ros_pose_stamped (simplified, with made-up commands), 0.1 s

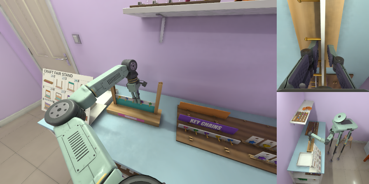R 735 33 130, -5 -20 -98, 96 -28 0, 19. Base. Head 3 36. Camera 243 4 554, 81 4 -59, 5 -100 0
pose: {position: {x: 0.7348, y: 0.0326, z: 0.1300}, orientation: {x: 0.795, y: 0.598, z: -0.082, w: 0.065}}
gripper: {position: 0.0186}
base: {forward: 0.0000, left: 0.0000, turn_left: 0.000}
head: {pan: 0.051, tilt: 0.626}

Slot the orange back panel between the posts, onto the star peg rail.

pose: {position: {x: 0.7349, y: 0.0327, z: 0.1299}, orientation: {x: 0.794, y: 0.598, z: -0.081, w: 0.065}}
gripper: {position: 0.0220}
base: {forward: -0.0002, left: -0.0002, turn_left: 0.000}
